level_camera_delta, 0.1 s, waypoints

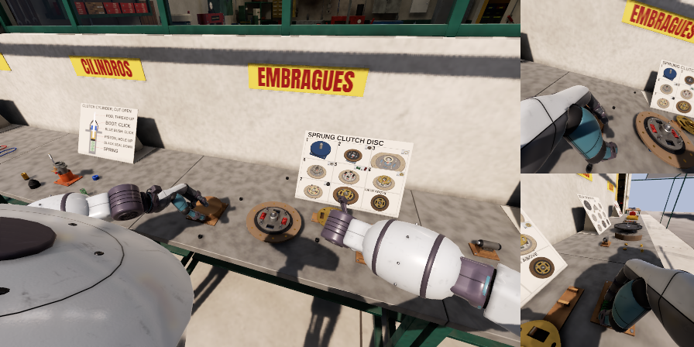R 357 676 531, 16 87 47, 95 0 -32, 9, tips 21 37 153, 23 79 155, 8 54 87. L -218 583 622, 71 71 1, 2 0 -100, 26, tips 21 -26 153, 22 -91 155, 9 -55 93. Base. Camera 704, -1 57 82, 100 2 0

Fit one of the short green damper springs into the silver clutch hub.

R500499500499499499491t501505499i500494499m500500497 L500500500500500500501t500500500i500500500m499500500 B500500500
